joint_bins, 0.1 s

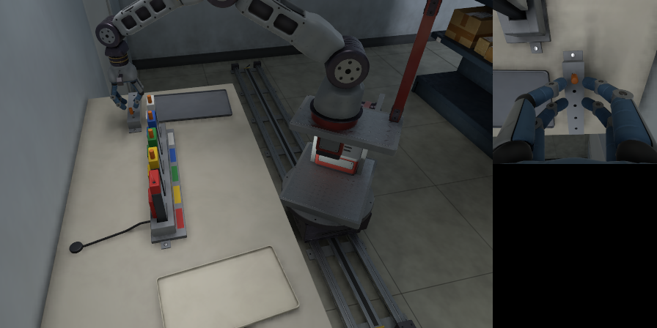R joints 70 54 64 0 61 -17, 534 -674 88, 0 0 -100, 60 -80 0, 22, tips 19 -19 146, 18 19 147, -18 18 147, -18 -19 146. Torso joints 389. Base. Camera 1335 142 744, -68 -31 -66, -42 91 0

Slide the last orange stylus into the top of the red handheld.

128 129 129 128 126 128 45 128 128 128 128 128 128 128 128 128 128 128 128 128 128 128 128
